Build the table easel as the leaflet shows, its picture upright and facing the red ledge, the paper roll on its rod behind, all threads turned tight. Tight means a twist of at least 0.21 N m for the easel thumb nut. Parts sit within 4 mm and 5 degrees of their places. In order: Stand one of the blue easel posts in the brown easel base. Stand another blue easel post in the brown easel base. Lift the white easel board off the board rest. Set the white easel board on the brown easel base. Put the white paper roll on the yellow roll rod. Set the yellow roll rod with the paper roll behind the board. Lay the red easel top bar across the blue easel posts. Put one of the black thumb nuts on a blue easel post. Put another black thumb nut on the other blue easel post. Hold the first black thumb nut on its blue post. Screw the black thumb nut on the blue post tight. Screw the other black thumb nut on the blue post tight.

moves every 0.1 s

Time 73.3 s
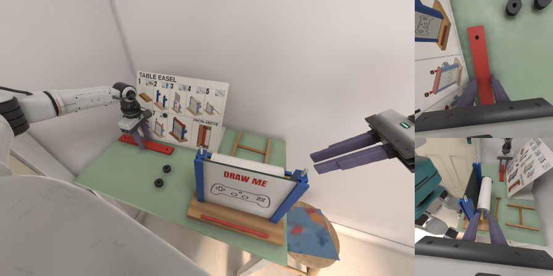C545 R566580307430570510527513595028e622539225 L428637376500600500467500406039e394548312

L500489500
L503477499499500500500
L514468496498501498500
L525466491496501496500
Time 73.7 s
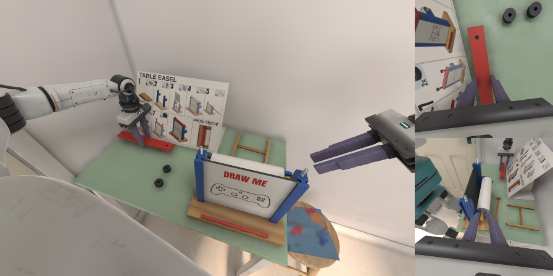C545 R566580307430570510527513595028e622539225 L431628375501600499466500406039e394546312

L535468487496501496500
L541472483497501497500
L543474480
L543475478498500498500
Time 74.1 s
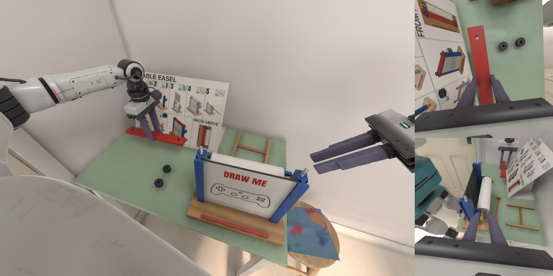C545 R566580307430570510527513595028e622538225 L448615368505600495465497406039e396544314

L542475477
L541475476
L540474476
L539474474e516493512
